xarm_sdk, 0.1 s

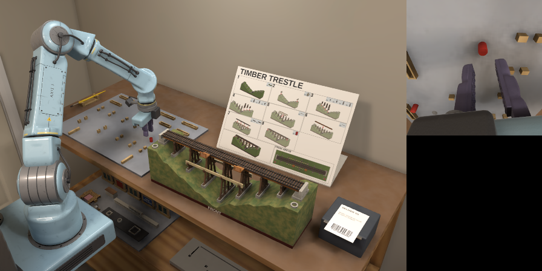R 522 67 55, 1 0 -100, -97 -26 -1, 24. Base. Camera -320 -878 851, 64 53 -55, 63 -78 -2
arm.set_servo_cartesian([522.0, 67.4, 55.2, -179.6, -0.2, -75.0])
arm.set_gripper_position(280)
base.move(0.0, 0.0, 0.0)

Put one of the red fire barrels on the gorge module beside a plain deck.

arm.set_servo_cartesian([521.9, 65.4, 53.5, -179.6, -0.2, -74.9])
base.move(0.0, 0.1, 0.0)
